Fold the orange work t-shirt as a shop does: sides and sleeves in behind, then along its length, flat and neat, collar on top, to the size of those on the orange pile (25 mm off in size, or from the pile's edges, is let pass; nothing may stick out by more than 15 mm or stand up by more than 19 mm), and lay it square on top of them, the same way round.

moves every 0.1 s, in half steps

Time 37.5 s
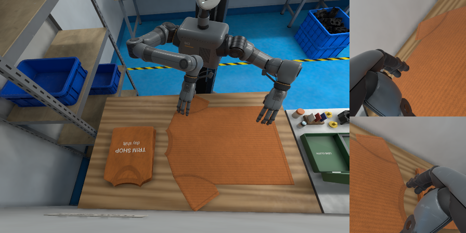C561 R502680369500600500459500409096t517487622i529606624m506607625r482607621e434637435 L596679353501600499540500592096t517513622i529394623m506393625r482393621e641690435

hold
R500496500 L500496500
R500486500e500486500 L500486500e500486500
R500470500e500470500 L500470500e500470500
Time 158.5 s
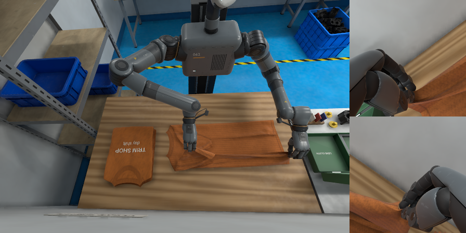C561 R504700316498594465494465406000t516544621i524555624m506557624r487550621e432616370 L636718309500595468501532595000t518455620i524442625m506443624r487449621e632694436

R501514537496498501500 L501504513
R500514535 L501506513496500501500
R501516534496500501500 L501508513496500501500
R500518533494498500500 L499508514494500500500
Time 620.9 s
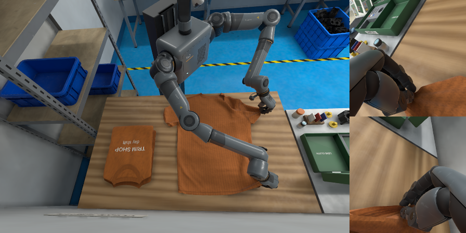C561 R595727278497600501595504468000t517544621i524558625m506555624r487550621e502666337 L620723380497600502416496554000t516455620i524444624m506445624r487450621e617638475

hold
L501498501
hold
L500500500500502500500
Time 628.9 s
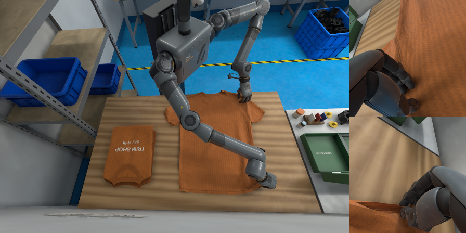C561 R595731278498600500595502468000t517544621i524558625m506555624r487550621e503667337 L594733410499600503467496594016t517469623i525436625m506437625r486436621e611637505

hold
hold
hold
hold
L500488500499498499500t500501500
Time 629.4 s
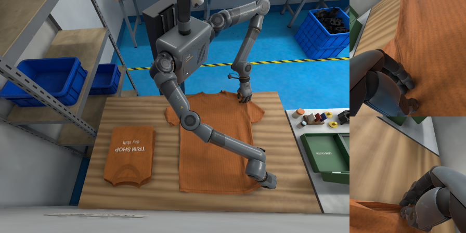C561 R595731278498600500595502468000t517544621i524558625m506555624r487550621e503667337 L594733410499600503467496594016t517469623i525437625m506437625r486436621e611637505

L500472500497496497500i500500499r500499500
L500464500497494497500t500501500i500499500m500499500
L500466500499492499500t500502500i500497500m500498500r500498500
L502470496500492500500
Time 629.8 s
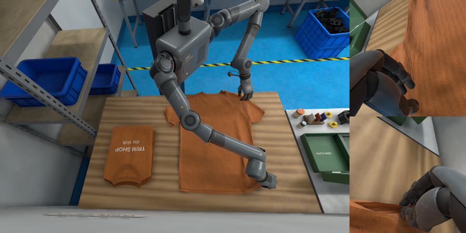C561 R595731278498600500595502468000t517544621i524558625m506555624r487550621e503667337 L595725410500600502462498592019t517471623i525435625m506435625r486435621e610634507

L505474490500490500500t500503500i500497500m500497500r500498500
L509476486499488499500
L512476481499488499500t500503500i500498500m500498500r500498500
L514478474500486500500i500498500m500498500r500497500
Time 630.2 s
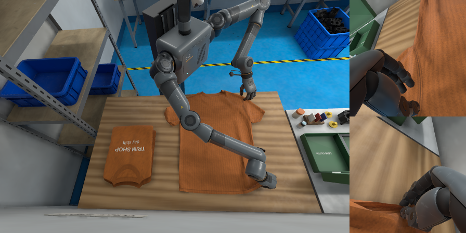C561 R595731278498600500595502468000t517544621i524558625m506555624r487550621e503667337 L597720407500600501454499589025t517474623i525433625m506433625r486433621e610633506

L518480467500484500500t500502500i500498500m500498500
L524484461499484499500t500503500i500497500m500496500r500497500e513496461
L527486456499484499500m500498500
L529488452500484500500t500504500i500496500m500496500r500496500
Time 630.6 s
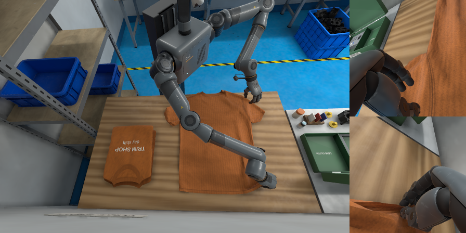C561 R595731278498600500595502468000t517544621i524558625m506555624r487550621e503668337 L602716397500600500443500582030t517477623i526430625m506429625r485429621e613632498

L529490452500482500500i500498500m500498500r500498500
L529492452499482499500t500505500i500496500m500496500r500496500
L528496453499484499500t500502500i500498500m500498500r500498500
L526498457501486499500t500504500i500496500m500496500r500496500
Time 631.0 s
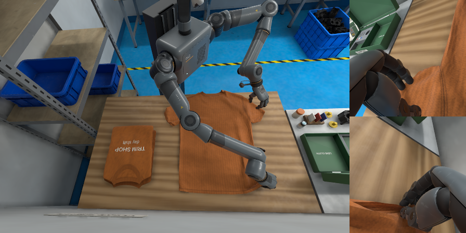C561 R595731278498600500595502468000t517544621i524558625m506555624r487550621e503667337 L608715388500600500434500575038t516481623i526426625m506426625r485426621e615633488

L523498463501488499500e506500459
L512498478e502498476
L503500494i500499500e502496496
hold
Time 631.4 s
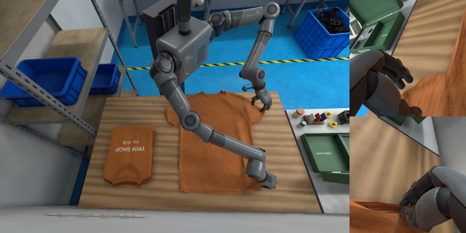C561 R595732278498600500595502468000t517544621i524558625m506555624r487550621e503667337 L611715383500600501430500571043t516483623i526423625m506423625r485423621e616633482

hold
hold
L510502493499498501500
L522504488499496501500
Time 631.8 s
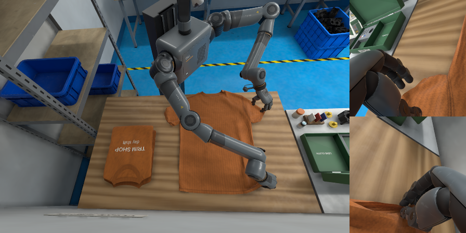C561 R595731278498600500595502468000t517544621i524558625m506555624r487550621e503667337 L612715382500600500429500571043t516483623i526423625m506423625r485423621e616633482

L528506486499496499500
L529510484499496499500t500501500i500499500m500499500r500499500
L529514484
L528516486500496500500
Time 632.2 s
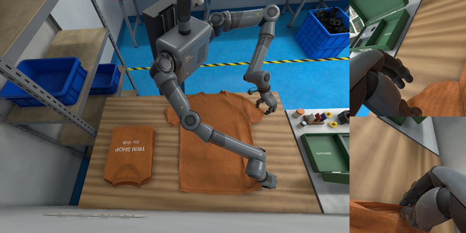C561 R595731278498600500595502468000t517544621i524558625m506555624r487550621e503667337 L619717379500600500427500569045t516484623i526423625m506422625r485422621e616635480

L523518487
L517522489499498499500
L513524493
L506526497
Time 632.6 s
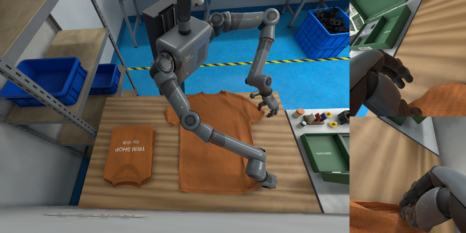C561 R595731278498600500595502468000t517544621i524558625m506555624r487550621e503667337 L623723377501600499426501568045t516484623i526422625m506422625r485422621e617638477

L501526499
L500528500e500512492
L499528501e500512492
L500522500e500512492
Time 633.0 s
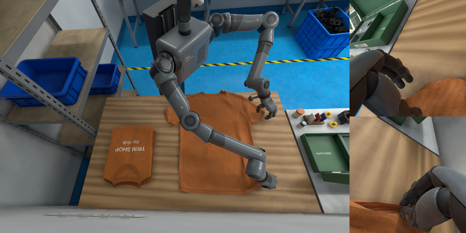C561 R595731278498600500595502468000t517544621i524558625m506555624r487550621e503668337 L623728377501600499427501568045t516484623i526422625m506422625r485422621e617641475

L500514500
hold
hold
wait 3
L500502500
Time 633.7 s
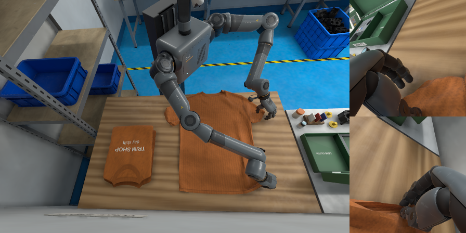C561 R595731278498600500595502468000t517544621i524558625m506555624r487550621e503667337 L623730377501600499426501568045t516484623i526422625m506422625r485422621e617642475

L500506500
L500508500
L500508500
L500506500
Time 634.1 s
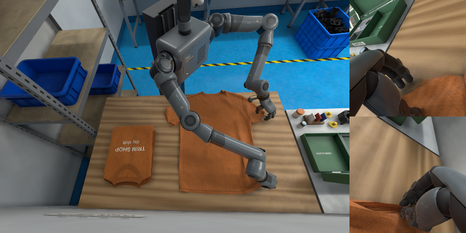C561 R595731278498600500595502468000t517544621i524558625m506555624r487550621e503667337 L623731377501600499426501568045t516484623i526422625m506422625r485422621e617643474

L499504501
hold
L500500500
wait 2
L500500500
L500502500
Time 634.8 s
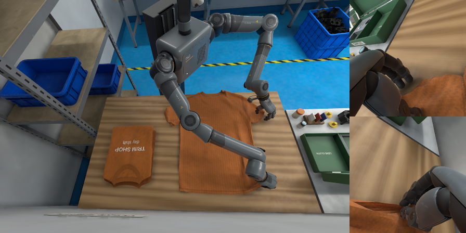C561 R595731278498600500595502468000t517544621i524558625m506555624r487550621e503667337 L623732377501600499426501568045t516484623i526422625m506422625r485422621e617644474

L500506500
L500508500
L500508500t501500500
hold
hold
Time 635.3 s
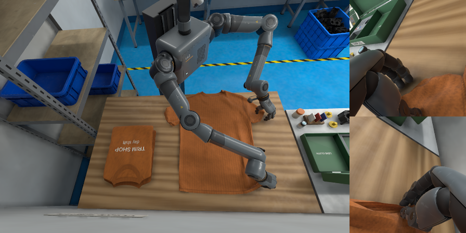C561 R595731278498600500595502468000t517544621i524558625m506555624r487550621e503667337 L623732377501600499426501568046t516485623i526422625m506422625r485422621e617644474

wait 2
Lt501498500i500501500m500501499r500504500
L497508503501500501500t501493500i500504500m500503499r501506500
Lt501499500i500501500m500501500r500503500
L497506503t501490499i500505499m500503500r500503500
